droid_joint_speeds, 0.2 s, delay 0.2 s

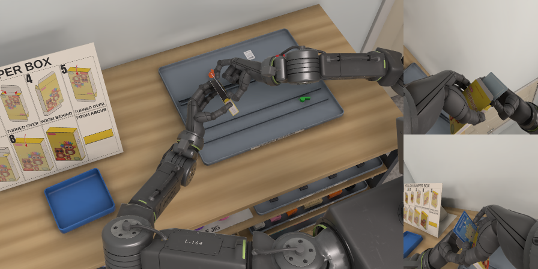R joints 81 18 -74 101 51 -57 100, 529 143 211, -5 73 -68, 100 7 0, 28, tips 12 13 91, 13 69 91, 5 38 54, -9 35 48, -18 35 44. L joints 78 61 -109 106 77 46 100, 530 140 183, 5 -93 37, -100 -7 -4, 56, tips 13 -6 104, 17 -74 105, 3 -74 105, -11 -74 102, -23 -71 92. Torso joints 680. Base. Camera -112 508 1182, 47 -24 -85, -40 -92 3

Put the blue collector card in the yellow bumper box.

[0.00, 0.00, 0.00, 0.00, 0.00, 0.00, 0.00, 0.62, -0.003, -0.005, 0.000, -0.002, 0.014, 0.013, 0.000, 0.000, 0.000, 0.000, 0.000, 0.000, 0.000, 0.000, 0.000, 0.00, 0.00, 0.00, 0.00, 0.00, 0.00, 0.00, 0.49, 0.000, 0.000, 0.000, 0.000, 0.000, 0.000, 0.000, 0.000, 0.000, 0.000, 0.000, 0.000, 0.000, 0.000, 0.000, 0.000, 0.000, 0.000, 0.00]
